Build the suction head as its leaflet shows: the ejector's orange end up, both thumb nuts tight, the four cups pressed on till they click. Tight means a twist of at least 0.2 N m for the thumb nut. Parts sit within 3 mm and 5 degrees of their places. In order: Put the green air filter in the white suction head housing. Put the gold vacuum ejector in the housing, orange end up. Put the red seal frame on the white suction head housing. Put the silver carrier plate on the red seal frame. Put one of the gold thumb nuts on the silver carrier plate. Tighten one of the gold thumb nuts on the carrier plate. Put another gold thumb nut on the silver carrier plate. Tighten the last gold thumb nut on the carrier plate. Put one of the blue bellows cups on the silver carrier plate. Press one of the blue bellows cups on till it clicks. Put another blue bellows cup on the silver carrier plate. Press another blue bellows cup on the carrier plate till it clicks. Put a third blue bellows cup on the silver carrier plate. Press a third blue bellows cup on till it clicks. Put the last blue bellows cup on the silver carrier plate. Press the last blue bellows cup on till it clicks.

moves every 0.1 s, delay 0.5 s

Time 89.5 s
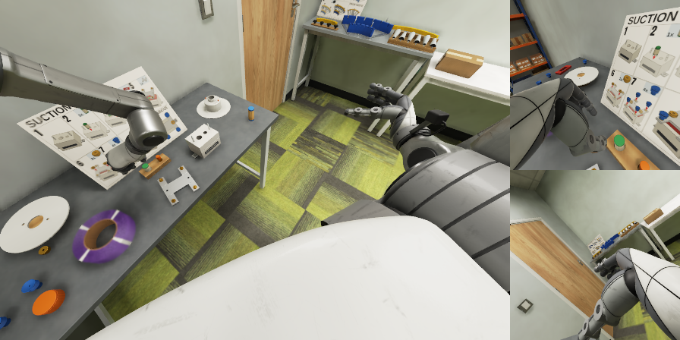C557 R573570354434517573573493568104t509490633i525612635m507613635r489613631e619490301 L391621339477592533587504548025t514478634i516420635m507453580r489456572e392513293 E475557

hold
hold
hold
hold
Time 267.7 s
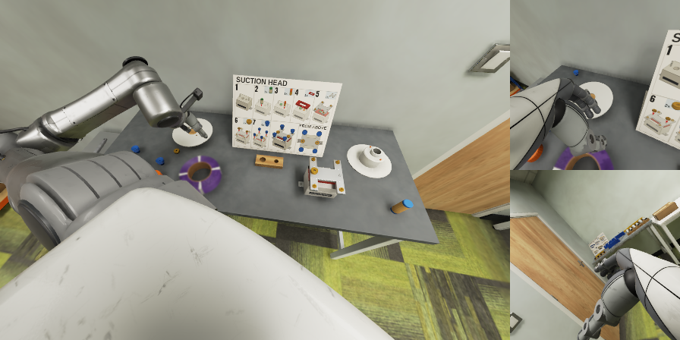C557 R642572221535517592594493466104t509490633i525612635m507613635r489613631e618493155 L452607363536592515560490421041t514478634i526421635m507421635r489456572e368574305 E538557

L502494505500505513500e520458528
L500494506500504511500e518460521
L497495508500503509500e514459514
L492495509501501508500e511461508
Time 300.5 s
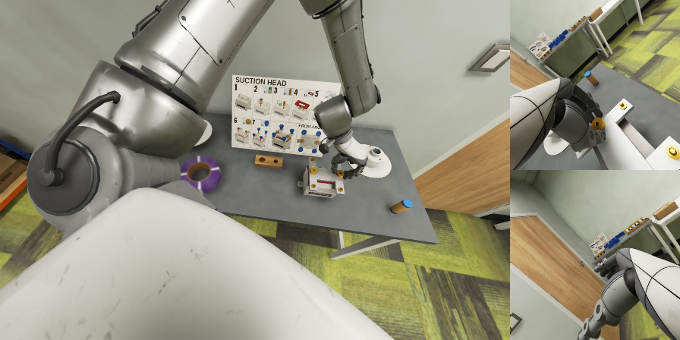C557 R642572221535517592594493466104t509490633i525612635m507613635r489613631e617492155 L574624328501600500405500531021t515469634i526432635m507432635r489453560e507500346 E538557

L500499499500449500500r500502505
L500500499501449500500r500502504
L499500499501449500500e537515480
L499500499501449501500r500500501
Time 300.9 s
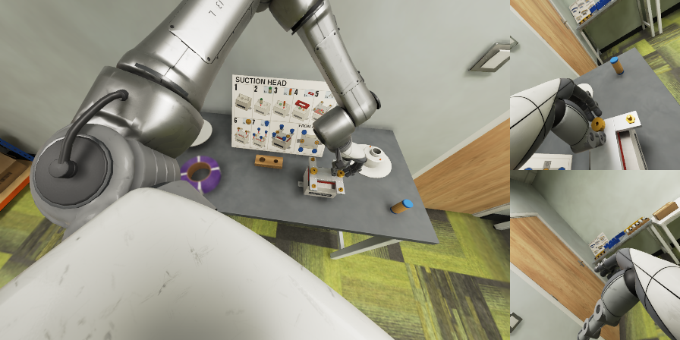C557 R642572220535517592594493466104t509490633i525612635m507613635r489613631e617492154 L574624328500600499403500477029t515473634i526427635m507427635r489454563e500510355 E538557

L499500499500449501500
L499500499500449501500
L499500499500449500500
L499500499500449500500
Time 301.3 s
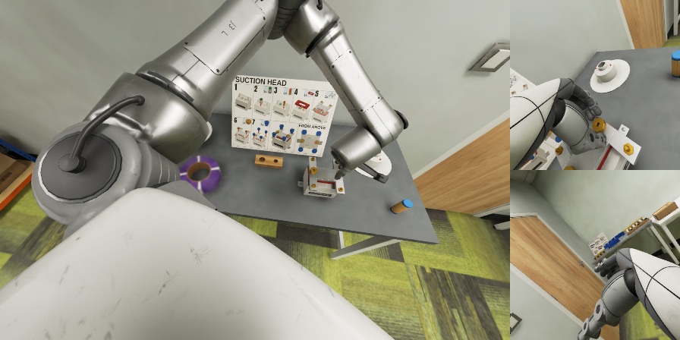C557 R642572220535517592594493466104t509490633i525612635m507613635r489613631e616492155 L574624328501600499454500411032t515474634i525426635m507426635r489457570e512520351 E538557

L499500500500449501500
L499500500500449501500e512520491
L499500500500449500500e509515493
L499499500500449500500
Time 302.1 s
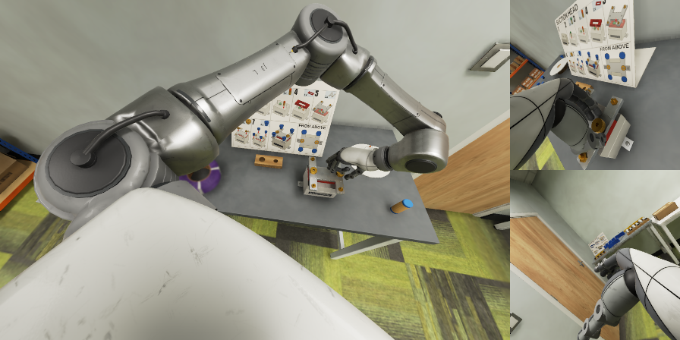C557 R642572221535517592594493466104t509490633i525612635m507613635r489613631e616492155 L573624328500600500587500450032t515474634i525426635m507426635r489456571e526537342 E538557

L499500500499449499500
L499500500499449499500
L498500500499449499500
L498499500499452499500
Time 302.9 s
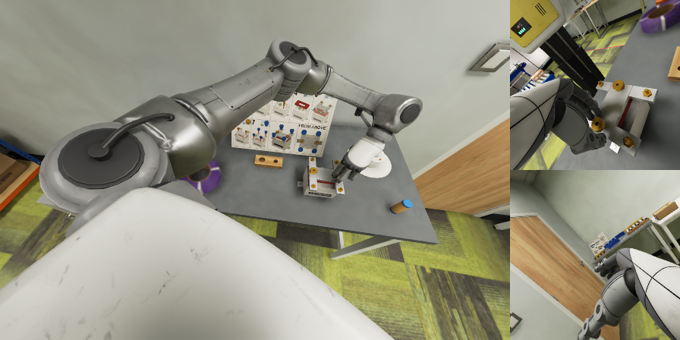C557 R642572220535517592594493466104t509490633i525612635m507613635r489613631e616492154 L574624328500600501554499584032t515474634i525426635m507426635r489456571e508552356 E538557

hold
hold
Lt500498500i500503500m500503500
L498499500500501500500t501496500i500504500m500504500
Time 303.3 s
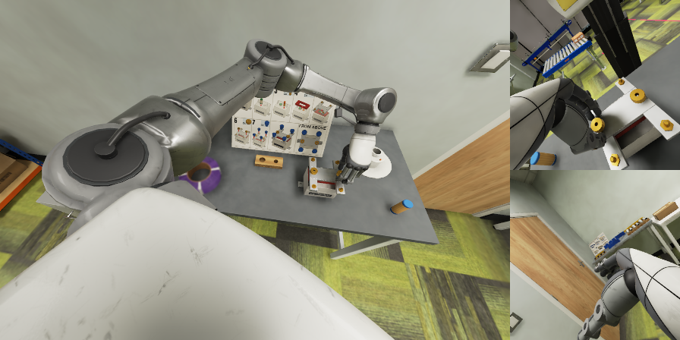C557 R642572220535517592594493466104t509490633i525612635m507613635r489613631e617492154 L574624328500600500521500598032t515474634i525426635m507426635r489456571e502553359 E538557

L498499500500502500500i500504500
L499500500500502500500t501497500i500505500m500504500
L499500500500502500500t500497500i500504500m500504500
L498499500500504500500i500505500m500504500
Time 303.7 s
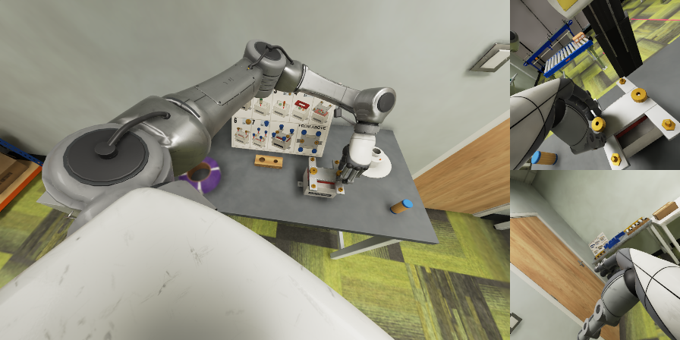C557 R642572220535517592594493466104t509490633i525612635m507613635r489613631e617492154 L574624328500600500521500598032t515474634i525426635m507426635r489456571e501554360 E538557

L498499500500515500500t500497501i500499500m500504501
L498499500501529499500t500501500i500501500m500500501
L499500500501541499500t500494498i499505498m500503498r500500499
L499500500501547500500t501488496i499508498m500506497r500500497
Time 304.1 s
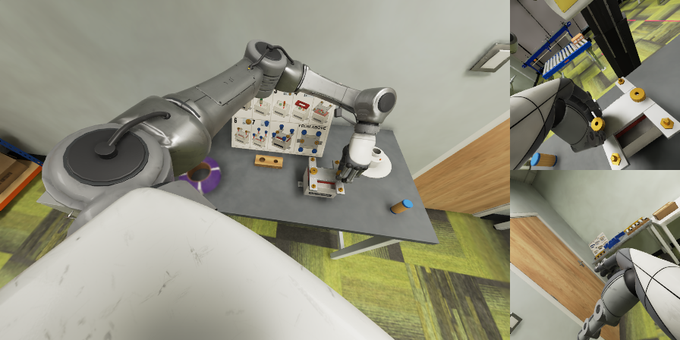C557 R642572220535517592594493466104t509490633i525612635m507613635r489613631e617492154 L574624328500600500523500597023t515470634i526431635m507431635r489456571e502554359 E538557

L498499499501550501500t501489497m500506497
L498499500502551501500t501489497i499507498r500500497
L498499500502551500500t501486496i499507498m500506497r500500497
L498498500501551500500t501484495i499508497m500507497r500500497e520476484
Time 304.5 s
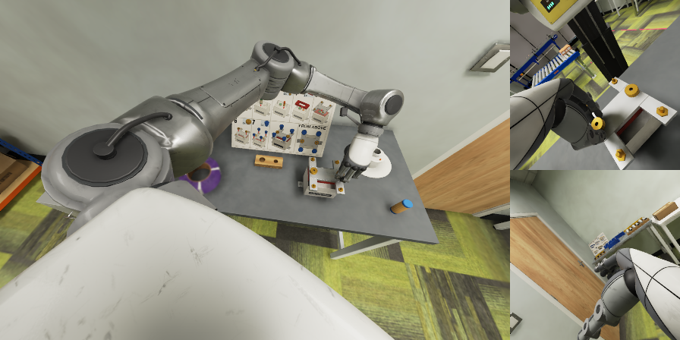C557 R642572220535517592594493466104t509490633i525612635m507613635r489613631e617492154 L574624328501600499545500589020t515468635i526431636m507433636r489456571e507553357 E538557

L498498500501551500500t501482495m500508497r500500497e517469484
L498498501501551500500t501482494i498508497r500499497
L498498501501550500500t501482494r500499497
L498499501501550500500t501482494r500499497
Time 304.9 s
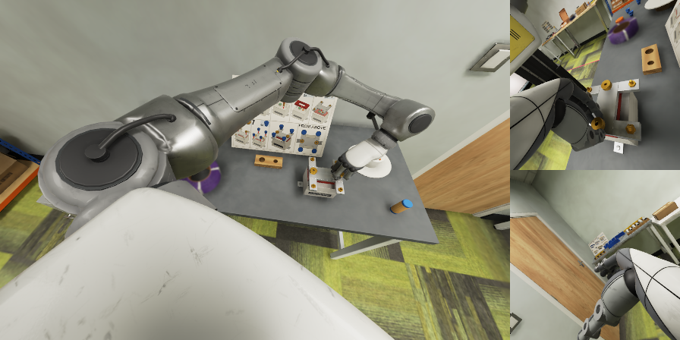C557 R642572220535517592594493466104t509490633i525612635m507613635r489613631e616492155 L573624328501600499596499527017t516467634i526433635m507433635r489456568e522546346 E538557

L498499501501551500500t501482494
L497498501501550500500t501482494r500499498
L498498501501550500500t501482494i499507498m500506497e486481509
L498498501500550500500t501481494r500498499
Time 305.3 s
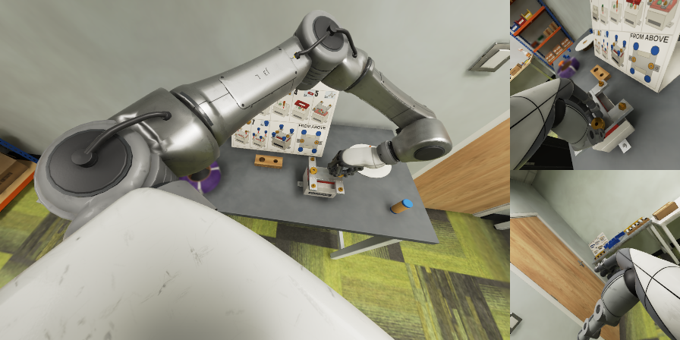C557 R641572221535517592594493466104t509490633i525612635m507613635r489613631e616492155 L573624328501600499592499461017t516467634i526434635m507434635r489456564e526536343 E538557

L498498501500550499500t501481494
L498499501500550499500t501481494
L498498501500550499500t501481494
L498498501500550499500t501482495e469484516
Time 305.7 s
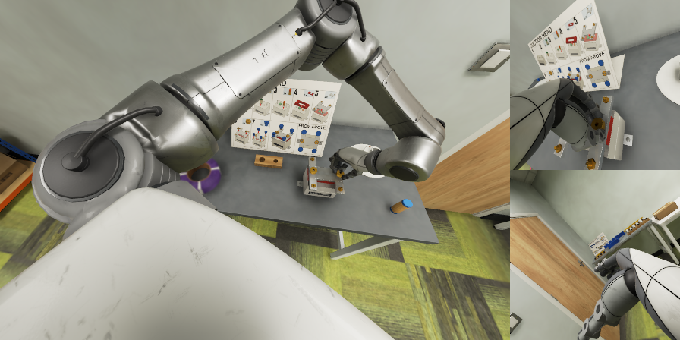C557 R641572221535517592594493466104t509490633i525612635m507613635r489613631e616492155 L573624328501600500540500408017t516467634i525434635m507435635r489455561e524526343 E538557

L498499501500551499500t501482494
L499499501500551500500t501482494
L499499502500550500500t501482494i498508497e482480502
L499499501499550499500t501483494i498509497
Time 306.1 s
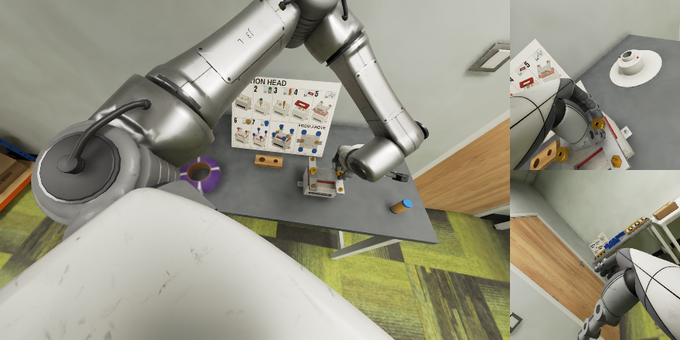C557 R642572221535517592594493466104t509490633i525612635m507613635r489613631e617492155 L574624328500600500457500410017t516467634i526434635m507434635r489453560e512517351 E538557

L500499501499550499500t501483494
L500498501499547499500t501484495
L500498501499529500500t501483495
L499498501t501483495
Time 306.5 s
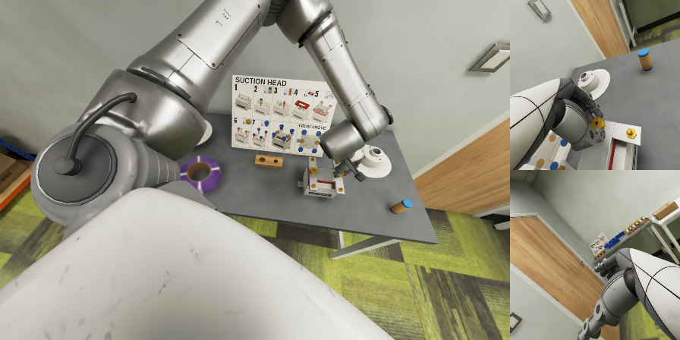C557 R642572221535517592594493466104t509490633i525612635m507613635r489613631e617492155 L574625328500600501406500465016t516466633i526434635m507434635r489453560e501509354 E538557

L499498501t501483494
Lt500486496i498508498m499506498
Lt500492498i499505499m500504499
Lt500498499i499502499m500502499
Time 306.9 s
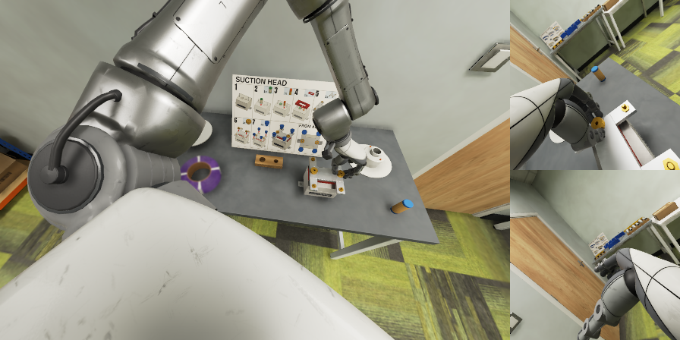C557 R642572220535517592594493466104t509490633i525612635m507613635r489613631e617492155 L574624328501600501404501529016t516466633i526433635m507433635r489453560e508500346 E538557

L500499500500498500500t500501500i500500499m501500500
L499499500500497500500
L499499501500495500500t500501500i500499500m500499500
L499499500499483499500m500499499
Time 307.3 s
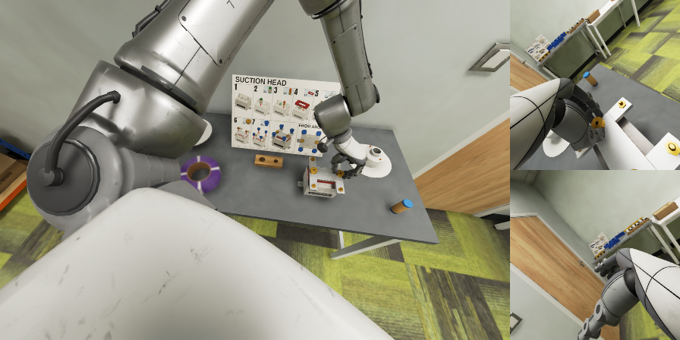C557 R642572221535517592594493466104t509490633i525612635m507613635r489613631e617492155 L573624328501600500407500538017t516465633i526433635m507433635r489453560e510499343 E538557

L499499499499469499500t500502500i500498500m500497499e477517525
L498499499500459500500t499504500i500495500m500494500r500501503
L499499500500453500500t499506500r500503506
L498499500500450500500t499505500r500503507e499532513
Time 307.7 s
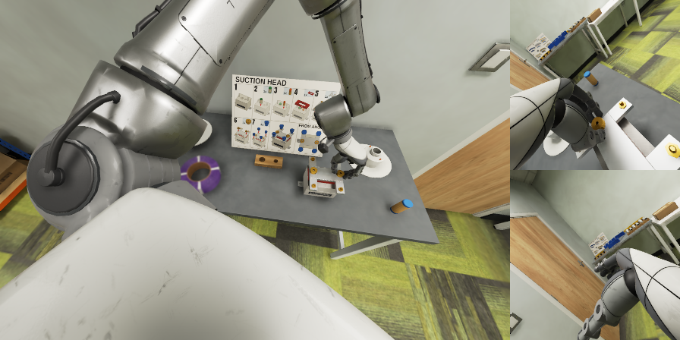C557 R642572221535517592594493466104t509490633i525612635m507613635r489613631e616492155 L573624328500600500406500535020t516468634i526431635m507432635r489453560e509499344 E538557

L499499499500449500500t500501500i499499500r500502507
L500499498501449500500i499499500r500501505
L500499498501449500500
L499500498501449500500r500500502e536516481
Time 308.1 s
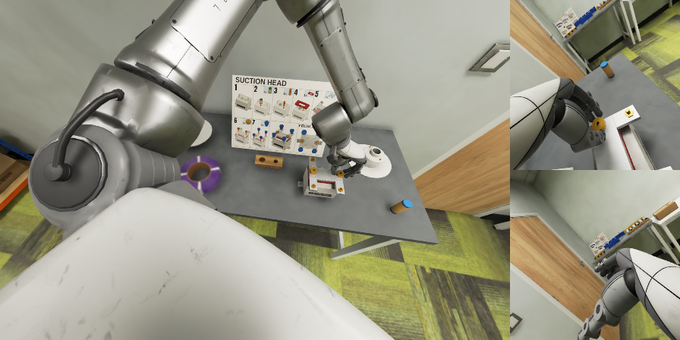C557 R642572220535517592594493466104t509490633i525612635m507613635r489613631e617493154 L574624328500600500401500487027t515471634i526428635m507428635r489454562e500510355 E538557

L499500499501449500500
L499500499500450501500
L499500499500450501500
L499500499500449501500
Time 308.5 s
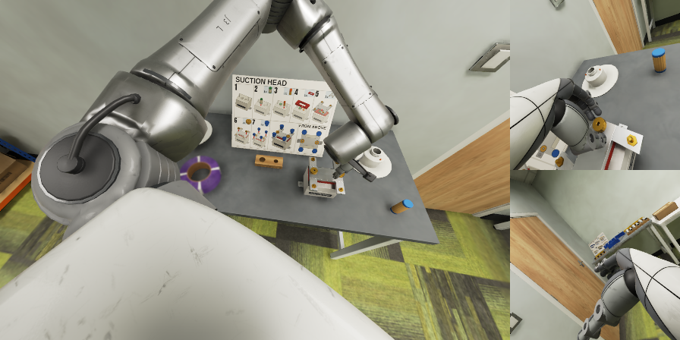C557 R642572220535517592594493466104t509490633i525612635m507613635r489613631e617492155 L574624328500600499437500422032t515474634i525426635m507426635r489457570e509519353 E538557

L499500499500449500500
L500500499500449500500
L499500500500450500500e509523494
L499500500500450500500e509515493
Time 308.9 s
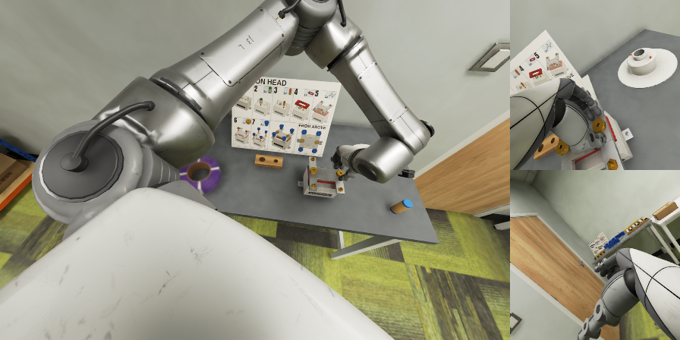C557 R642572221535517592594493466104t509490633i525612635m507613635r489613631e616492155 L573624328501600499498499400032t515473634i525425635m507426635r489457571e518524348 E538557

L499500500500450500500
L499500500500450500500
L499500500499450500500
L499500500499450499500
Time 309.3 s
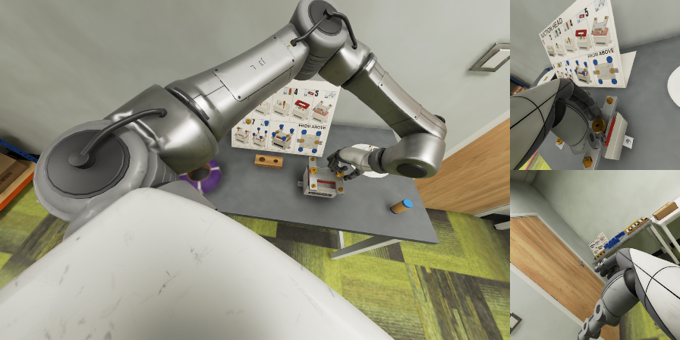C557 R642572221535517592594493466104t509490633i525612635m507613635r489613631e616492155 L573624328501600500568499427032t515473634i525425635m507426635r489457571e524534344 E538557

L498500500500450499500
L498500501500450499500
L498500501499449499500e470512522
L498500500499449499500
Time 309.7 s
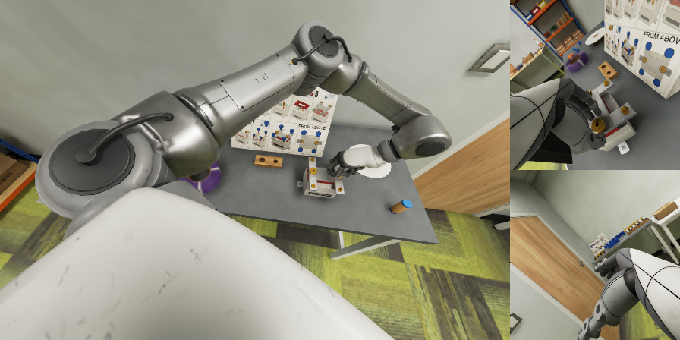C557 R641573221535517592594493466104t509490633i525612635m507613635r489613631e616493155 L573624328500600501600500502032t515473634i525425635m507426635r489457571e523545345 E538557

L499499500499453499500e461512522
L499498500499470499500
hold
hold
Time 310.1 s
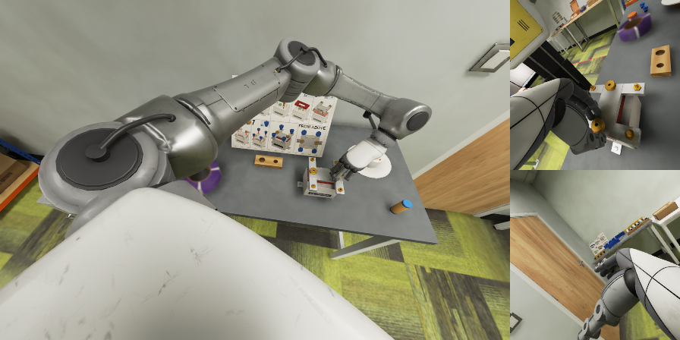C557 R642572220535517592594493466104t509490633i525612635m507613635r489613631e616493155 L573624328500600501571499570032t515473634i525425635m507426635r489457571e513551353 E538557

hold
hold
hold
Lt500498500i500503500m500503500
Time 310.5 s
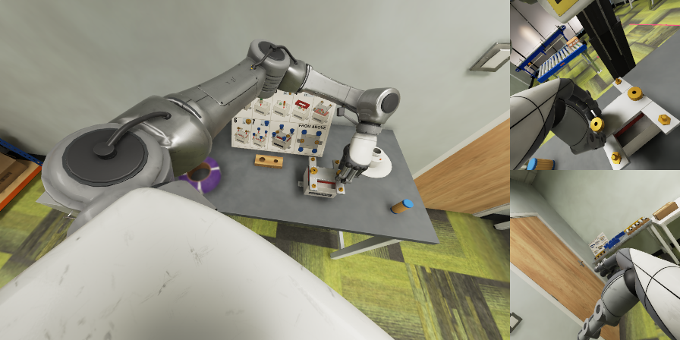C557 R642572220535517592594493466104t509490633i525612635m507613635r489613631e617492154 L574623328499600500524500597032t515473634i525425635m507426635r489457571e503553359 E538557

L498500500500501499500t500497500i500504500m500505500
L499500500500502499500i500504500
L499499499500502500500t500497500i500504500m500505500
L499499499500502500500i500504500m500505500
